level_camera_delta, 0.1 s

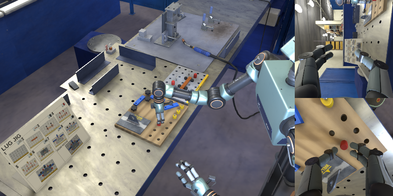R 32 1222 1162, 0 100 0, 23 0 -97, 30, tips 0 -24 145, 12 23 146, -12 23 146. L 107 1027 681, -63 -2 77, -5 100 -2, 55, tips 0 37 145, 12 -35 146, -12 -35 146. Base. Camera 1283, -2 67 74, 100 3 0

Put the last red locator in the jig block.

R501507501500500500499t500500500i500499500m500499500 L500500500500500500501i500500500m500500500 B500500500
